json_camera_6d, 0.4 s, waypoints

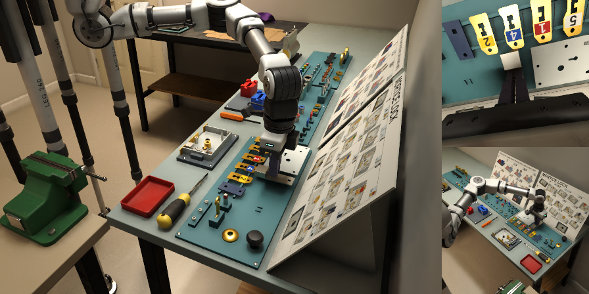R 129 55 795, 2 83 56, 44 -51 74, 4. Camera 529, -2 -83 -56
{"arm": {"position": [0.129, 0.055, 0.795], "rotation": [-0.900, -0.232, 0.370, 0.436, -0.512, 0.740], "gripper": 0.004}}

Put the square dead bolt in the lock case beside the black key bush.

{"arm": {"position": [0.033, -0.032, 0.876], "rotation": [-0.899, -0.233, 0.370, 0.437, -0.512, 0.740], "gripper": 0.000}}
